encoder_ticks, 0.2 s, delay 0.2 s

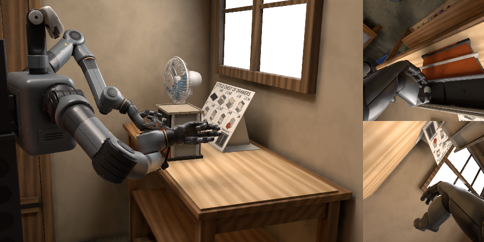R joints -1 73 -33 128 -51 -72 21, 518 -358 935, 52 -84 12, 83 53 15, 50, tips 17 14 124, 27 80 125, 6 80 125, -13 40 67. L joints 120 60 -132 137 -4 -40 -16, 517 -8 922, 96 -27 0, 14 48 86, 24, tips 17 -26 124, 25 -67 125, 6 -67 125, -13 -40 67. Torso joints 512. Base. Camera -305 -1362 1262, 55 80 -21, 82 -57 1
2038,2883,1669,3509,1462,1225,2292,50,17,14,124,27,80,125,6,80,125,-13,40,67,3410,2728,541,3608,2008,1590,1861,24,17,-26,124,25,-67,125,6,-67,125,-13,-40,67,512,0,0,2048

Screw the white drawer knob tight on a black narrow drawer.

2038,2881,1667,3506,1459,1225,2293,50,17,14,124,27,80,125,6,80,125,-13,40,67,2996,2873,843,3515,1521,1726,2339,24,17,-26,124,25,-67,125,6,-67,125,-13,-40,67,514,0,0,2048
